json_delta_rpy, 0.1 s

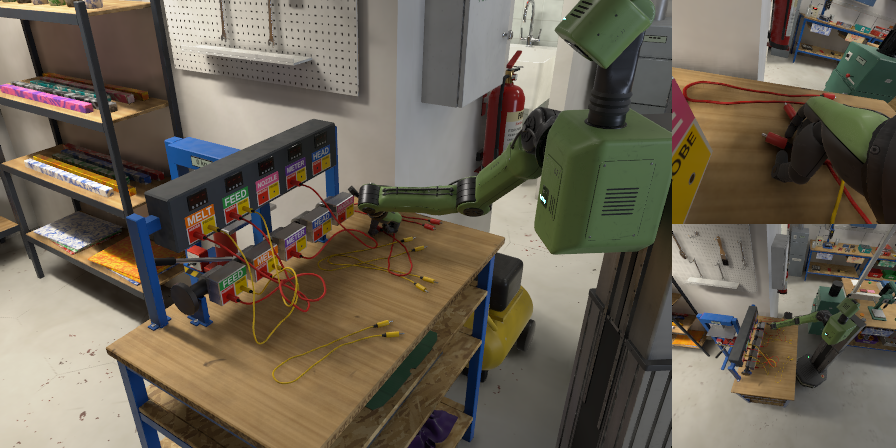R 393 -594 -3, 20 -27 -94, -83 -55 -2, 13, tips 17 27 107, 17 67 107, 6 44 74, -10 40 66. Base. Camera 537 942 855, 0 -88 -47, -100 2 -3

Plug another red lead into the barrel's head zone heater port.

{"arm": {"position": {"x": 0.8, "y": -1.3, "z": 0.1}}}
